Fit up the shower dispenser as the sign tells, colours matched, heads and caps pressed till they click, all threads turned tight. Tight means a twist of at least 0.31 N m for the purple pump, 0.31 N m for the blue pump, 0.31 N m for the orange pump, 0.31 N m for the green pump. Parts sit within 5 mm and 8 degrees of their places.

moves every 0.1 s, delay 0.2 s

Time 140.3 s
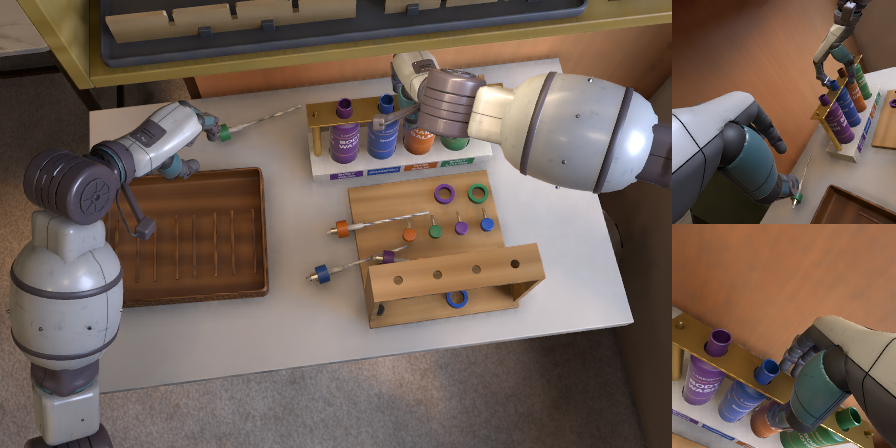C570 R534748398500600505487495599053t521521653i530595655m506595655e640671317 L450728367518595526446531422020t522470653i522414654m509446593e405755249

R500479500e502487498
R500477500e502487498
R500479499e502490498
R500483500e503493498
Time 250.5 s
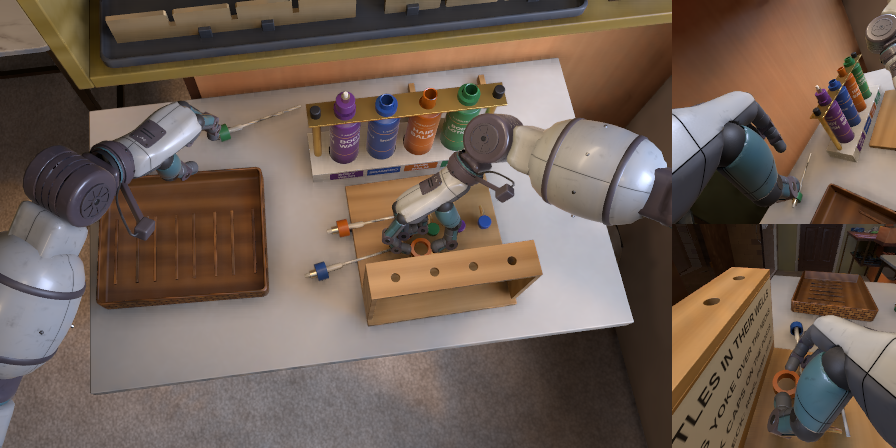C570 R542779343503586449400502498019t525531633i525585635m509555580e648691311 L450728367517595526446531421024t522473653i522411655m509445593e378726239

R502460537500517499500t500502499i501496499m500500501
R503460537501517499500
R503461536501516500500e506480497
R503461536501516500500i500496499e504479498
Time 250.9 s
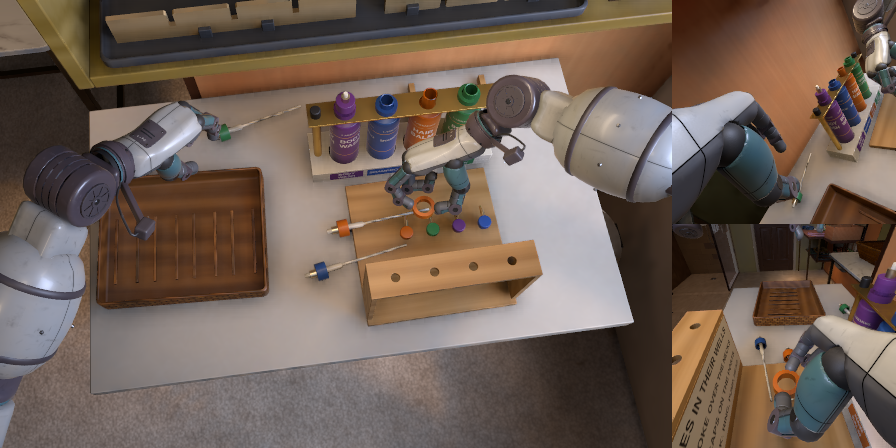C570 R542761359491586449404505526019t525531633i526585635m509555582e652680309 L450728367517595526446531421024t522473653i522411655m509445593e378726239

R503461537501516500500e502479499
R503461537501516500500e501479499
R503468539501517500500e499483500
R503477541501518501500e497488502
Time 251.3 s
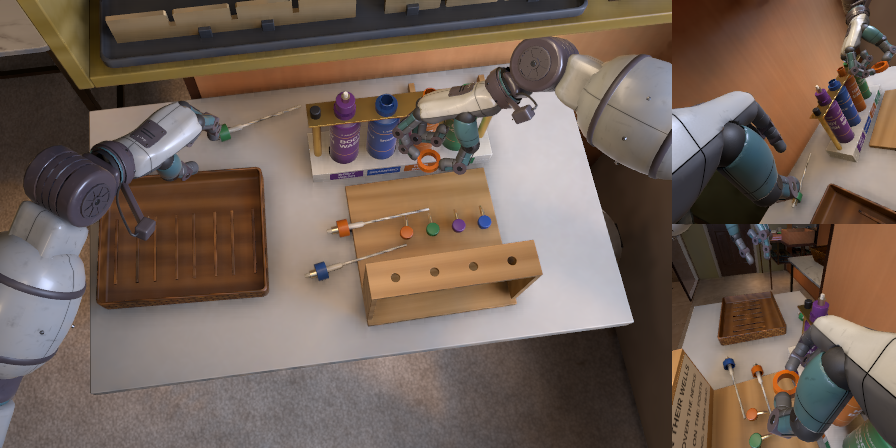C570 R543747372481586453411505545018t525531633i525585635m509555582e653674309 L450728367517595526446531421024t522473653i522411655m509445593e378726239

R502490542502518502500t500503499i501495498m500500499e496495503
R501501540503517502500i501494498m500500498e495500504
R500507531502513502500t500504499m500500497e495503503
R500506520502508502500t500505499i501493498
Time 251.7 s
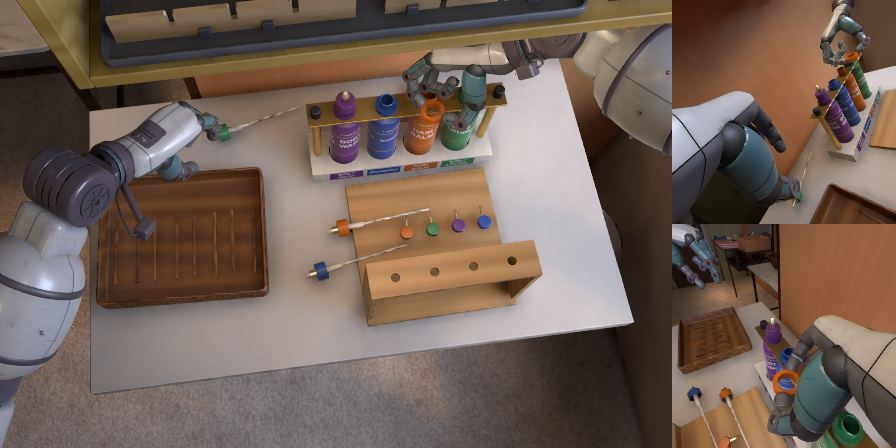C570 R544737391468586461426503567018t525531633i525585635m509555582e651669310 L450728367517595526446531421024t522473653i522411655m509445593e378726239

R500505509501504501500
R500503502t500503499i501495499m500501499
Rt500501499i501497499m500501500
R500500500501500500500m500500502
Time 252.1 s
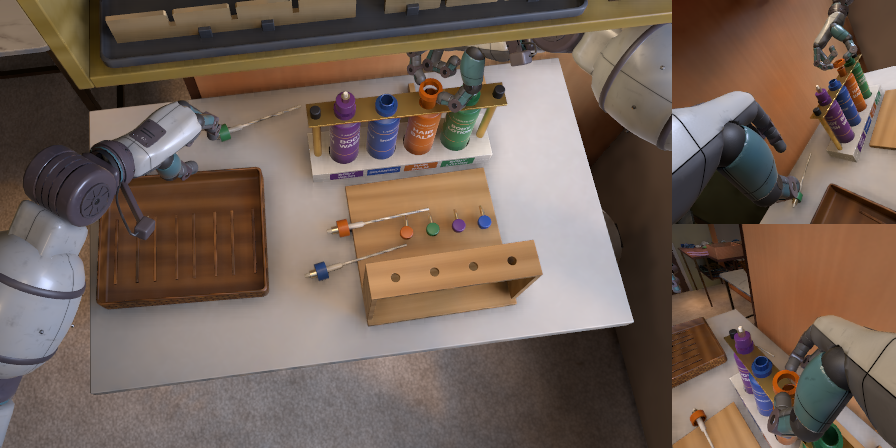C570 R544739399463586465433501574018t525531633i525584635m509555579e650670311 L450728367517595526446531421024t522473653i522411655m509445593e378725239

Rm500499503
Ri500496499
hold
R501501501
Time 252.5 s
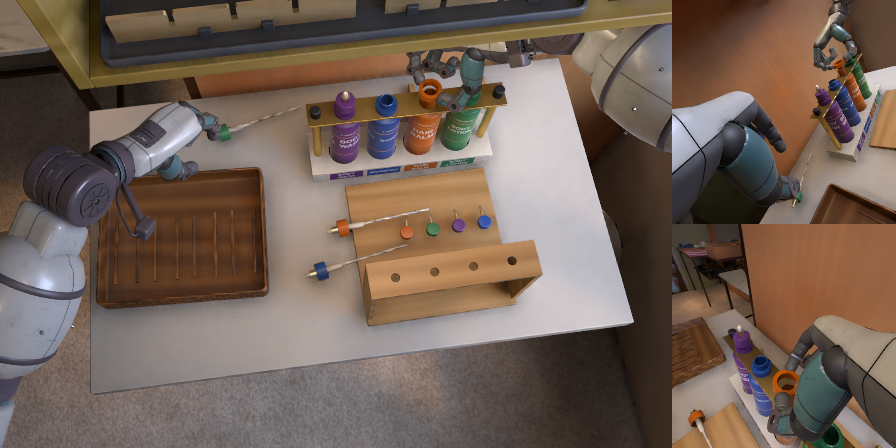C570 R543739399462586466433500574019t525531633i526585635m509555581e650670311 L450728367517595526446531421024t522473653i522411655m509445593e378725239

R502504503501500500500
R503507503
R502509502
R501509501
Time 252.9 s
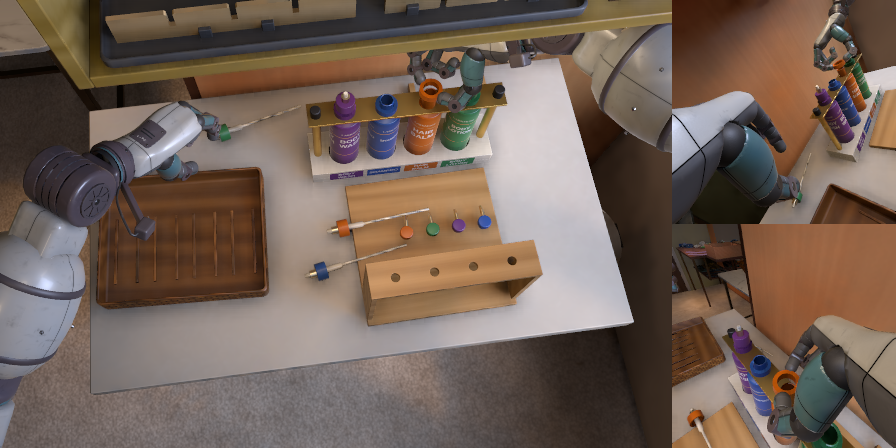C570 R544740399462587467433500574018t525531633i525585636m509555582e650671311 L450728367517595526446531421024t522473653i522411655m509445593e378725239

R500509500
R500506500
R500503500
hold
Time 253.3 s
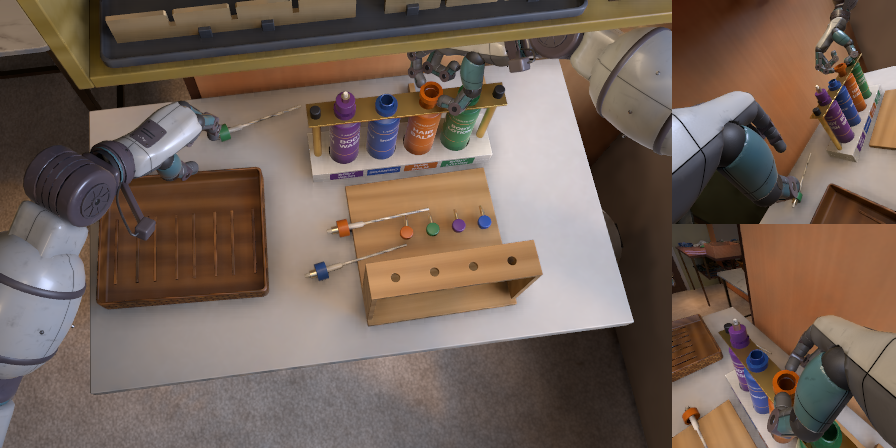C570 R544744400462587467433500574018t525531633i525585636m509555582e650673311 L450728367517595526446531421024t522473653i522411655m509445593e378725239

hold
R500504500
R500509500
R500512500
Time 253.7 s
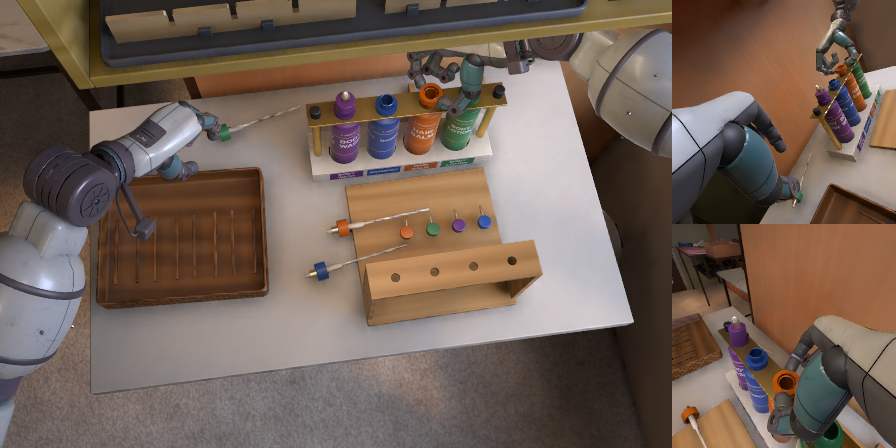C570 R544745400462587467433499574018t525531633i525585636m509555582e649674311 L450728367517595526446531421024t522473653i522411655m509445593e378725239

R500511500e498502502
R500507500e499499501
Re499498501
Rm500500501
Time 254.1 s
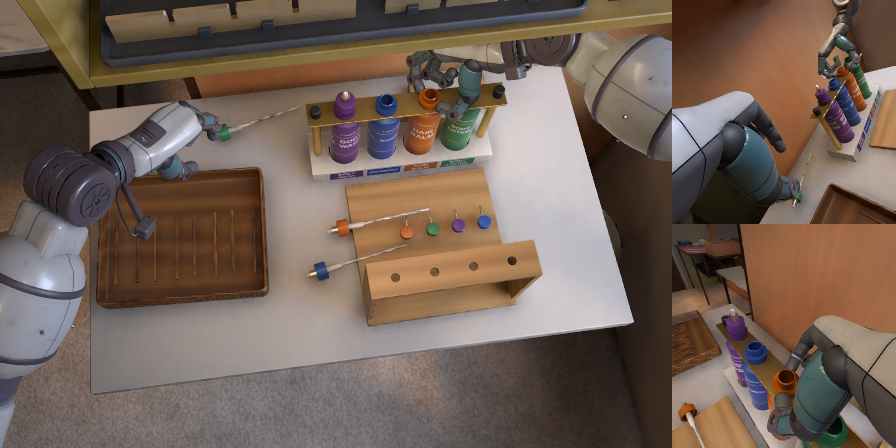C570 R544749400462587467433499574018t525531633i525584635m509555582e649675312 L450728367517595526446531421024t522473653i522411655m509445593e378726239

Rt499501500
hold
Rt499502499i501496498
Ri501497499 L501501500
